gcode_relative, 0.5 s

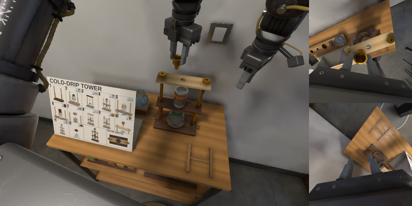R 600 -123 348, 0 0 -100, -87 49 0, 42. L 586 117 396, 0 0 -100, -46 -89 0, 38. Base. Head 21 49. Camera 122 27 692, 61 23 -76, 36 -93 0

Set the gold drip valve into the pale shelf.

T2 G91 G1 X-4.6 Y-25.5 Z-11.8 A0.2 B0.1 C0.5 S27.7
